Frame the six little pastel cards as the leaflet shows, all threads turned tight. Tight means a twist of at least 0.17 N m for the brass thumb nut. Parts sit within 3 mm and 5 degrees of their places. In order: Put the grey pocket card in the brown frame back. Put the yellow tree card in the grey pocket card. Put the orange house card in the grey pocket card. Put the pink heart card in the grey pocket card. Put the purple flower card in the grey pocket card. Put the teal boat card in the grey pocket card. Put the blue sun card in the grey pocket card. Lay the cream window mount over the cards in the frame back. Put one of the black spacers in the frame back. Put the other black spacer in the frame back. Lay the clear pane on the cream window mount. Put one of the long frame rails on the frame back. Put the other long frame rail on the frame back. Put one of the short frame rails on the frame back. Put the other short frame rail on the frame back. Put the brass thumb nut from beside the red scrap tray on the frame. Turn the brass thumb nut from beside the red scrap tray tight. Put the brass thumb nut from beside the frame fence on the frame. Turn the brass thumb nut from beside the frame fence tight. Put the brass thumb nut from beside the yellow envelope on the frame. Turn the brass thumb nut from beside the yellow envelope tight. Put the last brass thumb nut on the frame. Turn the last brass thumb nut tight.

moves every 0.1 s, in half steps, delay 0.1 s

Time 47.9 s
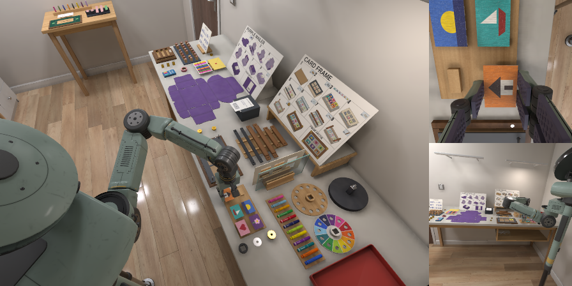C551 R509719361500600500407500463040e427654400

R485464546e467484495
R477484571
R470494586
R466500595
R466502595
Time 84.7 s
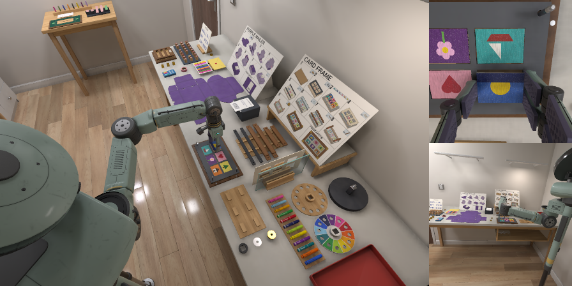C551 R496723429500600500463500593056e410667402

hold
R502504501
R502508501500498500500
hold
hold
hold
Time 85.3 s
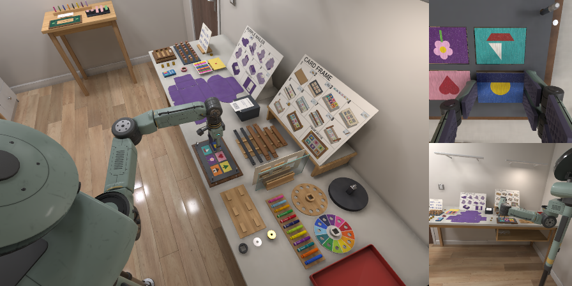C551 R496724429500600500463500593056e410667402

hold
R500500500499500497500
hold
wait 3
R498500499
hold
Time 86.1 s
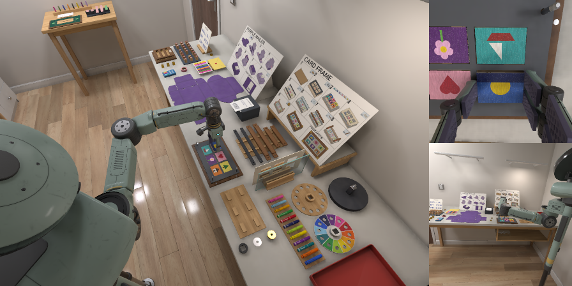C551 R496724429501600500463501593056e409668402

hold
hold
R500500500500500500510
R500500500500500500504
hold
hold
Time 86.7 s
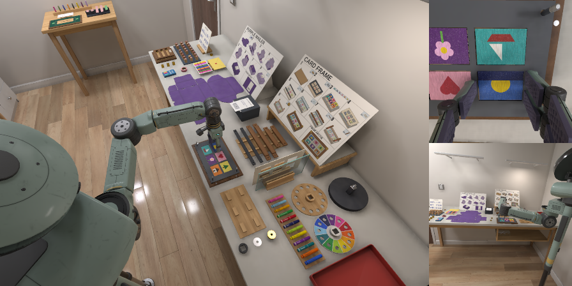C551 R496724429501600500463501593060e409668402

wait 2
R500480500
R501460498
R510438489e511464496
R524430474
R542430454
